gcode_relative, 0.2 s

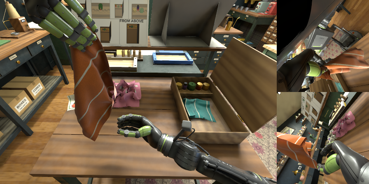R 363 67 173, -10 98 17, 97 14 -19, 34, tips 15 22 124, 21 71 126, 4 72 125, -13 72 122, -28 74 109. L 385 133 442, 22 -48 -85, 98 13 18, 0, tips 16 -39 125, 21 -52 126, 2 -47 125, -13 -47 121, -28 -49 109. Base. Head 0 40. Camera 108 14 539, 76 -1 -65, 0 -100 1

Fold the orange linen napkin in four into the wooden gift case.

T1 G91 G1 X-11.6 Y19.9 Z-16.1 A3.2 B2.7 C0.2 S34.1
